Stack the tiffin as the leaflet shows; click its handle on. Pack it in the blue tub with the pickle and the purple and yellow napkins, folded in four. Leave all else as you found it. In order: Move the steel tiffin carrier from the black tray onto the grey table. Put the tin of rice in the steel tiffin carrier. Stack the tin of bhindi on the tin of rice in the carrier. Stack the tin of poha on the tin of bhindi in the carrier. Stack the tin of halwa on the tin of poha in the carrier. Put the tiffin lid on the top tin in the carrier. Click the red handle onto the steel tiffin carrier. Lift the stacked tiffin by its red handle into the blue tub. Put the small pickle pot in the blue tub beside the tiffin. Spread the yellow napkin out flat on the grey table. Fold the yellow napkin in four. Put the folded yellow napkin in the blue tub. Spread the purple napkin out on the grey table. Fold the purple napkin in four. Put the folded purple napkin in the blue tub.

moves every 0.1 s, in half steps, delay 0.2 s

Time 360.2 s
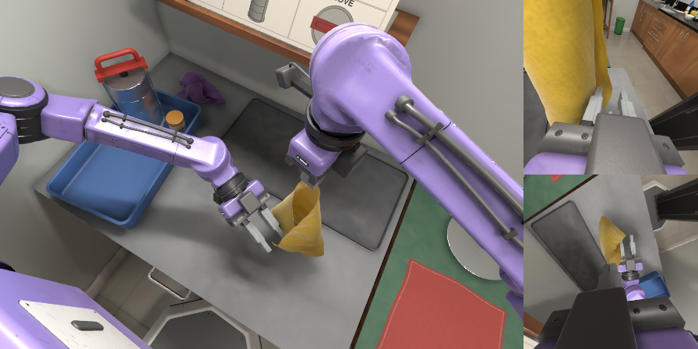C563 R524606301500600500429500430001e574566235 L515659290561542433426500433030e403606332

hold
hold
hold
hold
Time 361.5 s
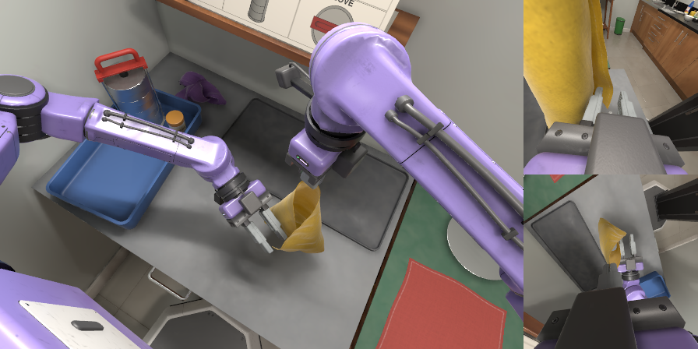C563 R524606301500600500429500430001e574566235 L515658289561542432426500433030e403605332

L501502498500482502500
L500502498502478501500
L500502498500474500500
L500502500500474500500
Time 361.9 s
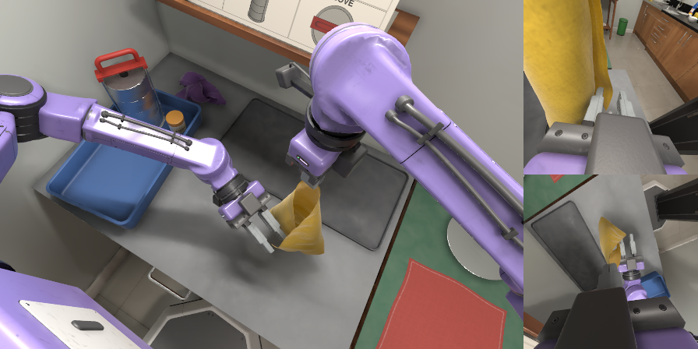C563 R524606301500600500429500430001e574566235 L515658289563542434428500431027e402605332

L500504500500474500500
L502502500500474500500
L500504500500474500500
L500502500500474500500
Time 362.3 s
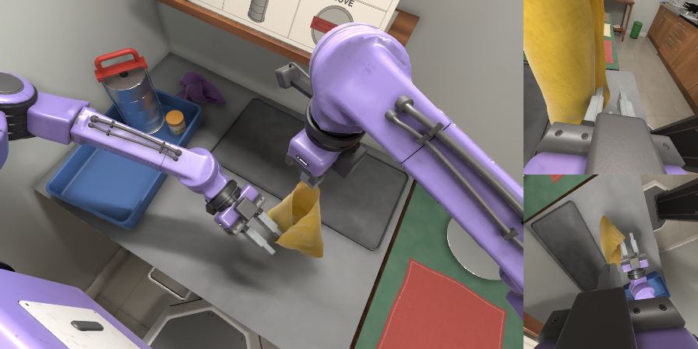C563 R524606301500600500429500430001e574566235 L515658289571543444438500421027e399603332

L500502500500474500500
L502502500500474500500
L501502498500478500500
L500502500502480500500
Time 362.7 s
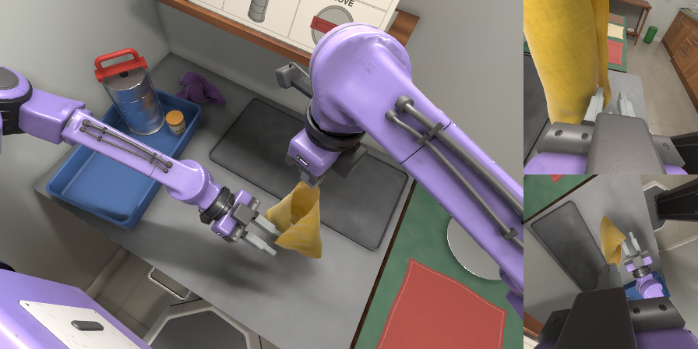C563 R524606301500600500429500430001e574566235 L515659289579543457452500412027e399600333

hold
hold
L498500500500498500500
hold
